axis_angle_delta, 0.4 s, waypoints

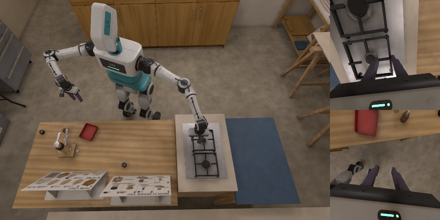R 400 -249 978, -1 0 -100, 12 -99 0, 50. L 355 737 945, 0 0 -100, 39 -92 0, 48. Base. Camera 854 717 2258, -43 -19 -88, -38 93 -2

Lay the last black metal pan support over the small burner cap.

right position: 0.0 -0.1 0.0
left position: 0.0 0.0 -0.2; rotation: 0.96 0.22 0.16 0.4; gripper: 3.8
base: 0.0 0.0 0.0
